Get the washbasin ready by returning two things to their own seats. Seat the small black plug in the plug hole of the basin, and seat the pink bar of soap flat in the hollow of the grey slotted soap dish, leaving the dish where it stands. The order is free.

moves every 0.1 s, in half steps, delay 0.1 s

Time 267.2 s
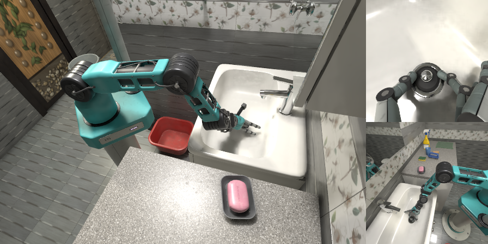C549 R553695412554568550568500427036t500474621i519584610m500525623r481583611

R466422468
R456416459r500502498
R450416453
R450420453
R453426456
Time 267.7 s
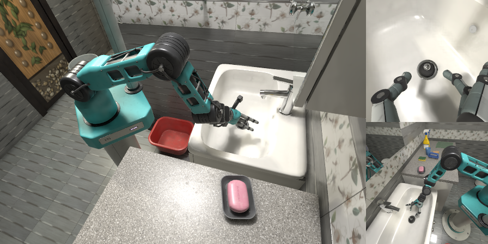C549 R546677404554568550568500426052t500466621i519587608m500533623r481585610

R458438462
R468452470
R483474483
R495492494
R499500499
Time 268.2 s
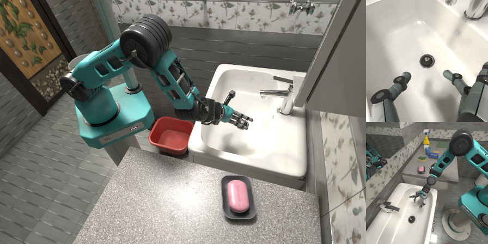C549 R535661394554567550568500427053t500466621i519586608m500533623r481585610

hold
hold
hold
hold
hold
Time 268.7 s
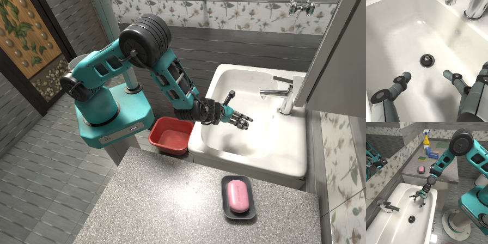C549 R535660394554568550568500427053t500466621i519586608m500533623r481585610

hold
hold
hold
hold
hold
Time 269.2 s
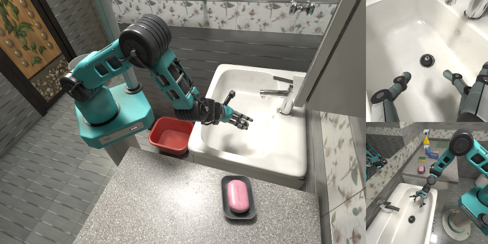C549 R535660394554568550568500427053t500466621i519586608m500533623r481585610

done
